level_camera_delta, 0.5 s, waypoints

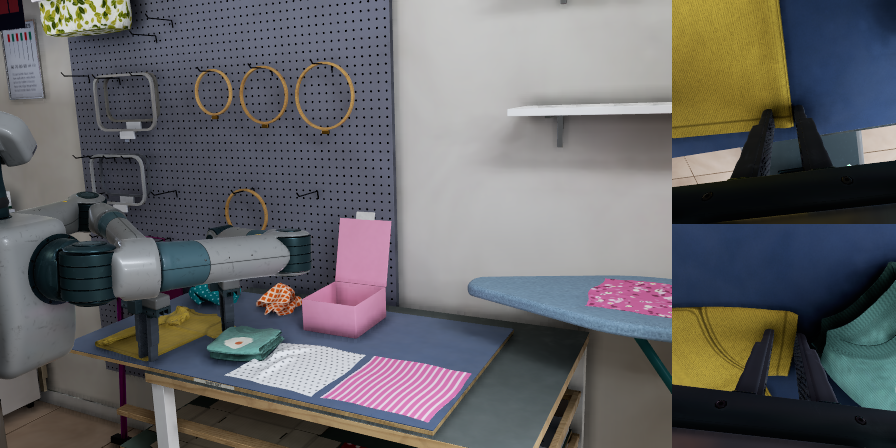R -324 630 1732, -2 100 6, 41 6 -91, 26. L -502 632 1579, -6 100 4, 84 7 -55, 25. Base. Camera 657, -1 20 98, 100 4 0

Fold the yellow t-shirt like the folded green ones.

R500503502500500500490 L498502501500500500491 B500500500
